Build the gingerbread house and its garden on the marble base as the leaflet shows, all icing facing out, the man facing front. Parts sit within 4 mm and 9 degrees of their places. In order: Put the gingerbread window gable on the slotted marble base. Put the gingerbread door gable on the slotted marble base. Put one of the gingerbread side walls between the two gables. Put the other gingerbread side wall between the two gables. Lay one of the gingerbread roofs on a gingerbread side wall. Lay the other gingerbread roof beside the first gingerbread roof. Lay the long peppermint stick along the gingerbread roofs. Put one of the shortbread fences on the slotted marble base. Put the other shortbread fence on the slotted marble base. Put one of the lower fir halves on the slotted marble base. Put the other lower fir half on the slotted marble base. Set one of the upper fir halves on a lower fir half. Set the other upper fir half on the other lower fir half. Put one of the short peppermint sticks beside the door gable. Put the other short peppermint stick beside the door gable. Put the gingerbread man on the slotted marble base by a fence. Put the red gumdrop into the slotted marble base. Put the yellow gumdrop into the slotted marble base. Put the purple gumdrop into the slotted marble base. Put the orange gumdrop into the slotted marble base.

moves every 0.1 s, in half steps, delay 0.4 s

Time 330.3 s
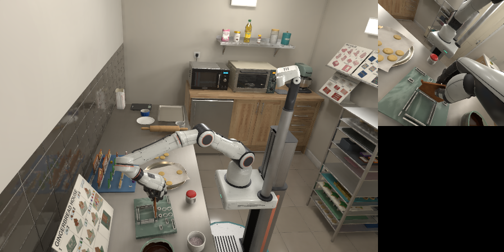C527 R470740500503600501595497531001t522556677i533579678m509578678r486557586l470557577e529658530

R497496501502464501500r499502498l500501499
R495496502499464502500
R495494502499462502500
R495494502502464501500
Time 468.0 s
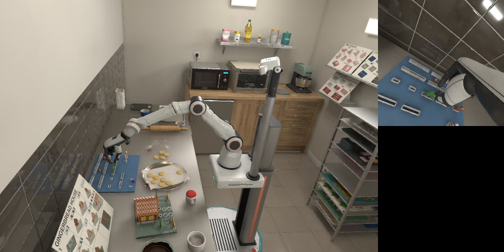C527 R389747587494600499400494498005t522547677i522586678m509562605r485557593l469556585e522647602

R504540501
R502534501500500500500
R502518501
hold
hold
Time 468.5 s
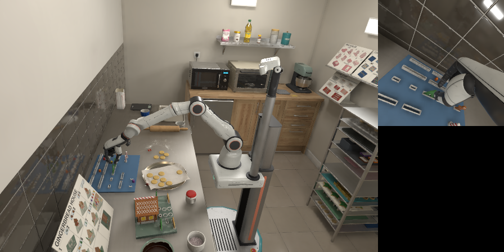C527 R389752587494600500400494498005t522548677i522586678m509562605r485557593l469556585e520649602

Rt500504500i500497500
Rt499506500i500495500
Ri500494500
Rt500506500i501494500
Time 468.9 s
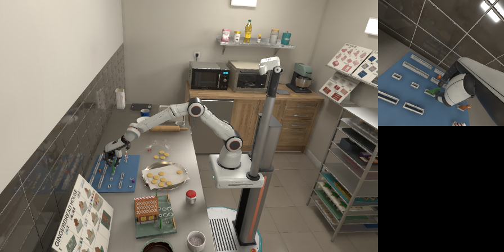C527 R389755587494600500400494498005t522548677i522586678m509562605r485557593l469556585e519650602

Rt500505500i501494500
Rt500505500i501494500
Rt500503498i500496498
Rt501507497i501493497m500500497r500501497l501500497
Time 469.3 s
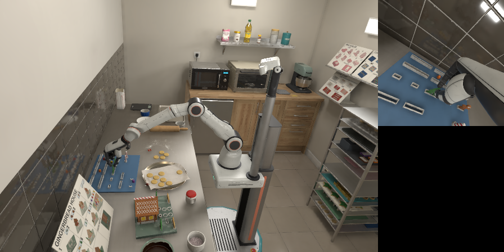C527 R389755587494600500400494498000t521553677i523581678m509562605r485557593l469556585e520650602

Rt501511496i501490496m500499495r501500496l501501496
Rr500500496
R502494501i502490497m500500495r500500496l501501496
R502478501m500500495r500500496
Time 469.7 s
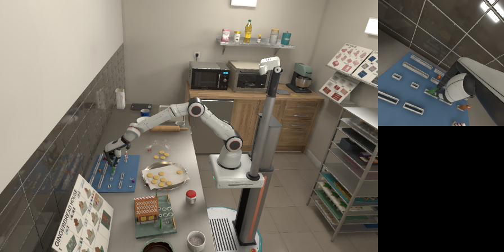C527 R389755587494600500400494498000t521554677i523578679m509562605r485557593l469556585e520650602

R503458497500498500500r500501496l501501497
R505450487500494500500m500500496r500501496l500501497
R510452476500490500500m500500496r500501496l500501497
R527458459500482500500
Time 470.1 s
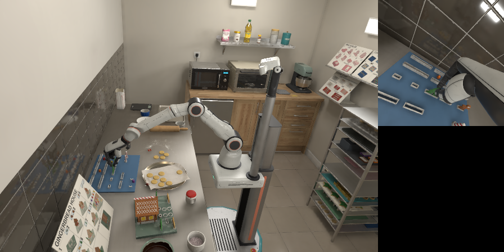C527 R389755587494600500400494498000t521556677i523578678m509561599r486557588l470557580e520650602

R546460445500476500500m500500496r500501497l500501497
R559460433498470499500
R563462428499468497500m500501497r499502498l500501497
R566462425499466497500
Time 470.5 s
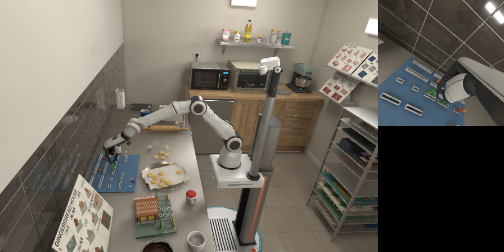C527 R392744581494600499401494489000t521556677i524578679m509562593r486558583l469558575e524645601

R568462426499466497500t502510497m500502498r499502499
R569460429499468497500
R568462428497468497500
R568462428497468497500
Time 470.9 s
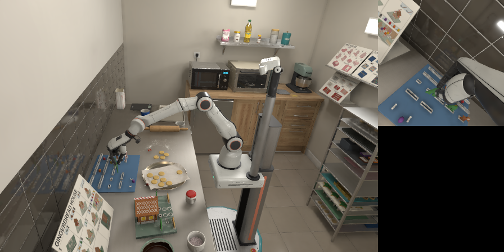C527 R403737568494600499405494470000t521556677i524578679m509562590r486559581l469559573e531639600

R568462428499468497500
R569460429499466497500
R570462427497466497500
R568464428497466497500
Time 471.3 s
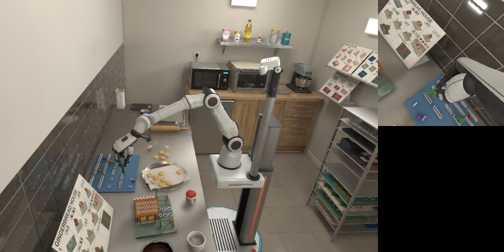C527 R419728550495600498416494445000t522556677i524578679m509564589r485560580l469559572e542632597

R570466427497466497500
R571470425499466497500
R571474425499466497500
R572480423499466497500
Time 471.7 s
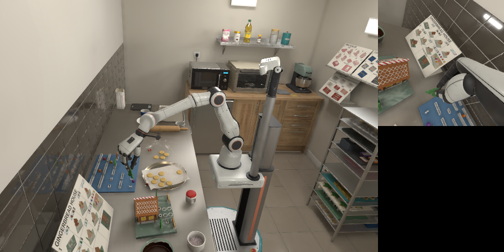C527 R432721536495600497430494429000t522556677i524578679m509564589r485560580l469559572e548629596

R572484423497464497500
R572492423497464497500
R570500422498464499500
R570510422498464499500
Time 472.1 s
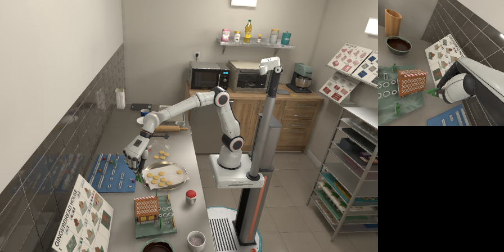C527 R447715519497600496450495413000t522556677i524577678m509564589r485560580l469559572e552627594

R569522424499462497500
R565536425499464497500
R561546428497466497500
R553558437497468497500
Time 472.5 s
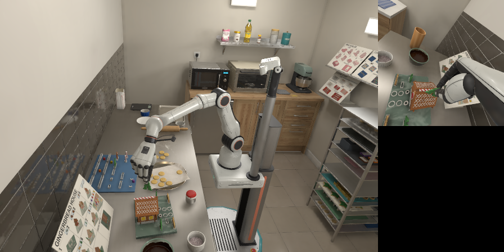C527 R462714502498600495475495403000t522556677i524578679m509564589r485560580l469559572e553628590

R546566443498472499500
R534564458498480499500
R525550471498486499500
R511524489498492499500
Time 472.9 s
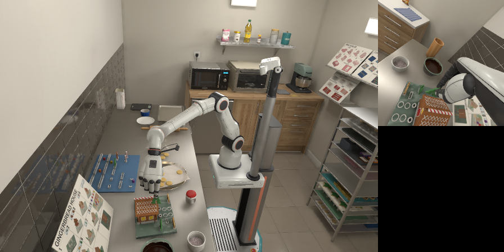C527 R475723486500600495502495400000t522556677i524577679m509564589r485560580l469559572e550631582

hold
hold
hold
hold
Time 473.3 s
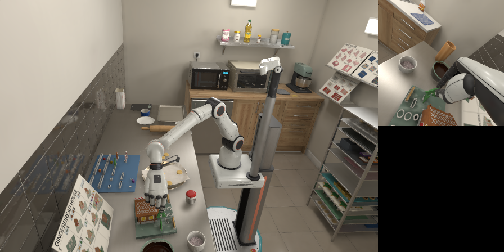C527 R482735477501600496517496401000t522556677i524578679m509564589r485560580l469559572e545637574

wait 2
R500500504
hold
R503498503
hold
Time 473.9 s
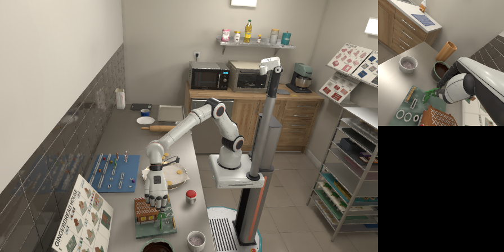C527 R482735477501600495517495402000t522556677i524577679m509564589r485560580l469559572e545637574

hold
R502508501498500499500
R500518500
R501526503
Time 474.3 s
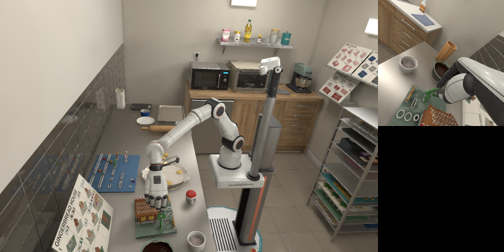C527 R482736477501600495517495402000t522556677i524577679m509564589r485560580l469559572e545637574

R501526503
R501526503
R501526503
R503524503
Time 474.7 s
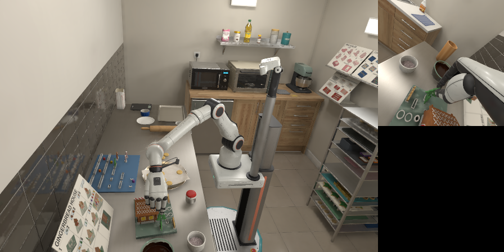C527 R481738477502600494517494402000t522556677i524577679m509564589r485560580l469559572e544638573

R503522503
R502522501
R502524501
R501514503
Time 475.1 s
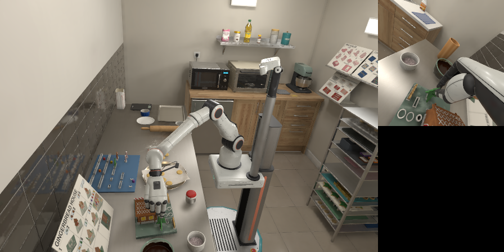C527 R481745477502600494517494402000t522556677i524577678m509564589r485560580l469559572e542640572

hold
R503498503
hold
hold
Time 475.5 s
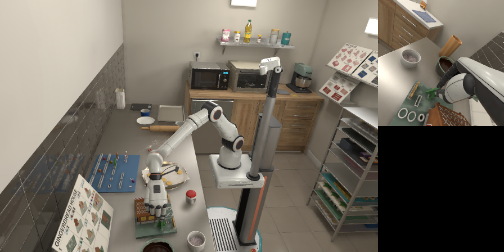C527 R481750477502600494517494402000t522556677i524578679m509564589r485560580l469559572e541641571

hold
Rt502506498i501494498
Rt500501500i500499500
Rt500499500i500501500
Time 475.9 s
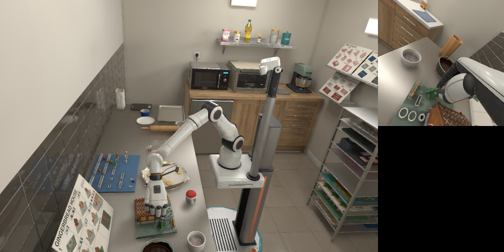C527 R482750477502600494517494402000t522556677i524578679m509564589r485560580l469559572e541641571

Rt500499500i500502500
Rt500498500
Rt500497500i500503500
Rt500494500i499505500m500498504r500499502l501498503
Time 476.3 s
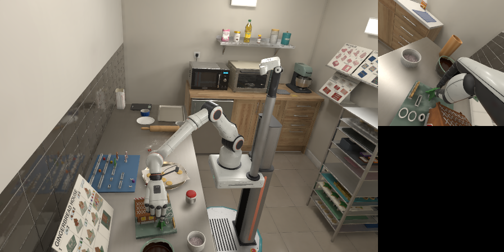C527 R482750477502600494517494402000t522555677i523579679m509564589r485560580l469559572e541641571

Rm500499506r501496505l500498505
Rt500497500m500499511r500498508l501497508
Rm500499509l501498507
R501488503t500501500m500501506r500500504l501500504
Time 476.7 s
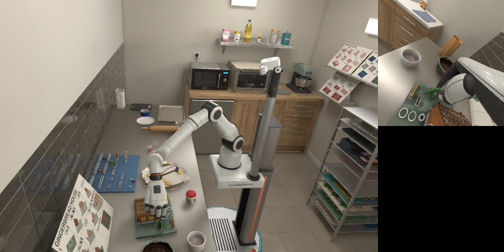C527 R482750477502600494517494402000t521552677i524581679m509564589r485560580l469559572e541641571

R501470503m500500503r500500503l500500502
R500450504m500500503r500500503l500500503
R498436510500504500500m500500503r500500503
R492432525500508500500m500500503r500500503
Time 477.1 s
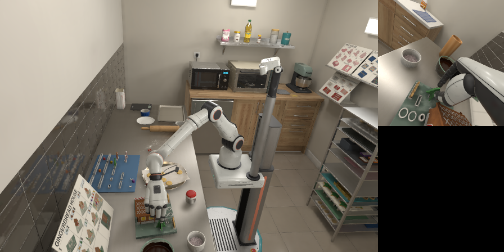C527 R482750477502600494517494402004t521548677i523585679m509562600r486558588l469556581e541641571

R481438546500514500500l501500501
R469448567500522500500r500500502
R457466582500530500500
R447484589500532500500
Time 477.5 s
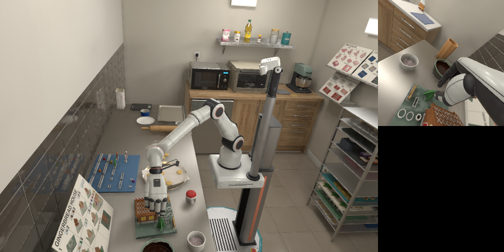C527 R481739478501600494515494401003t521549677i523585679m509562604r486557592l469556584e544638573

R443498589503534499500
R438502590503536499500
R436506591502536501500
R436508591501534503500
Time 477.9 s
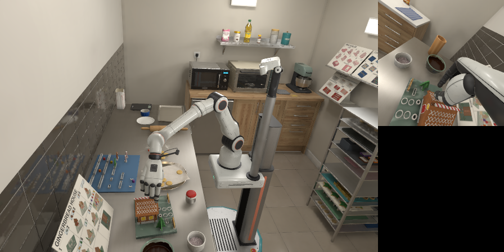C527 R473730493500600493496493400003t521549677i523585679m509562605r486557594l470556584e549632583

R439510588502534501500
R437510587502534501500
R437510587504534501500
R437512587503536503500
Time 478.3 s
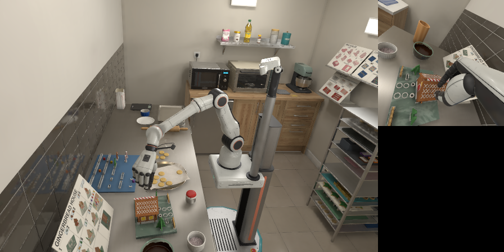C527 R459731513499600493470493405003t521549677i523585679m509562605r486557594l470556584e550629590

R435512588501536503500
R435512588502534501500
R433514587504534501500
R435514586503536503500
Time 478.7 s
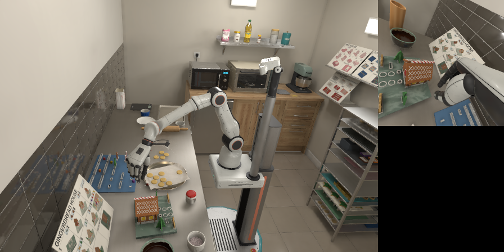C527 R445733531498600494446494416003t521549677i523585679m509562605r486557594l470556584e549629595

R436512584503536503500
R434512585503534503500
R434514585501534503500
R433516587502534501500
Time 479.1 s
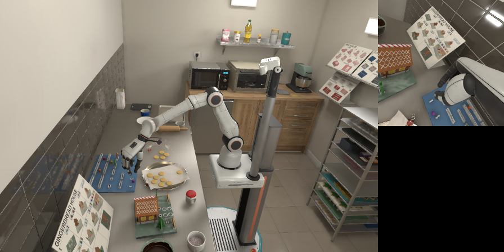C527 R430737550497600495426494433003t521549677i523585679m509562605r486557594l470556584e545630599

R433514587504536501500
R434514584503534503500
R436514584503532503500
R435516586503532503500
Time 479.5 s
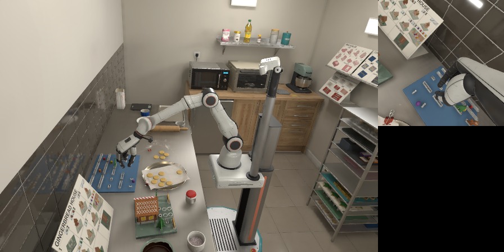C527 R415740569496600496411494455003t521549677i523585679m509562605r486557594l470556584e539633602

R433516587503532503500
R438514581503528503500t500498500i499501500
R453512563501520503500
R469508546503512503500
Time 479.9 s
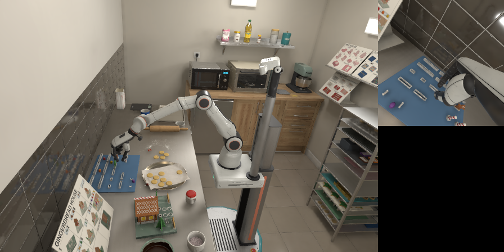C527 R401743588495600498402495479003t521549677i523585679m509562605r486557594l470556584e531639605

R485504522
R496500505
R503500499502500501500
hold
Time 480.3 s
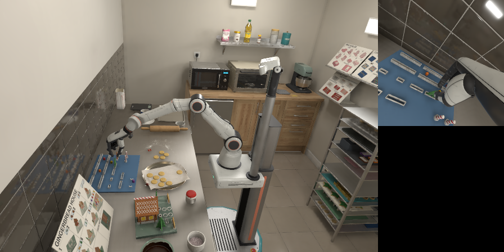C527 R388746604495600498400495497005t521547677i522585679m509562605r486557594l470556584e521647609

hold
hold
hold
hold
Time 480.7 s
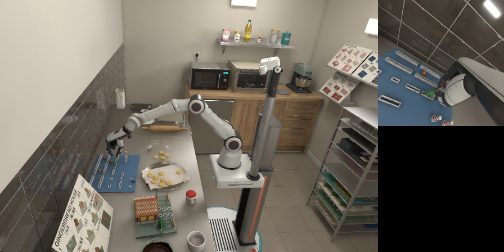C527 R387747605494600500400494497005t521547677i522585679m509562605r486557594l470556584e521648609

R503498499
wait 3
R500516500
R500534500
R500542500
R502532501
R504520501
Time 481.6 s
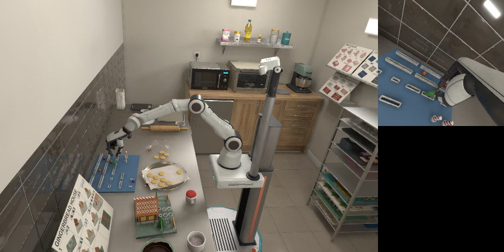C527 R388747605494600500400494497005t521547677i522585679m509562605r486557594l470556584e521648609

R502504501
hold
Rt500504500i501495500
Rt500506500i501493500
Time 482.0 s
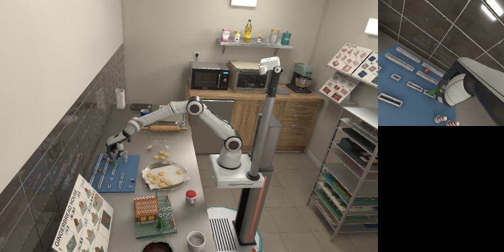C527 R387755605495600500400495497005t521547677i522585679m509562605r486557594l470556584e518650609

Rt500506500i501493500
Rt500505500i501492500
Rt500505500
Rt500501499i500496499
